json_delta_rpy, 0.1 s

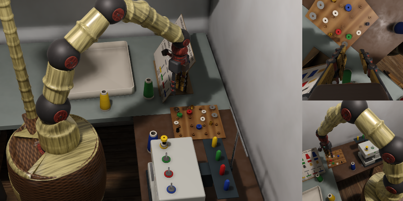R 622 86 194, -2 0 -100, -92 -40 2, 35. Base. Camera -168 -1185 1521, 33 65 -69, 89 -46 0

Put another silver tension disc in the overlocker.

{"arm": {"position": {"x": 6.2, "y": 8.4, "z": -16.6}, "rotation": {"roll": 0.0, "pitch": 0.2, "yaw": 2.2}}}
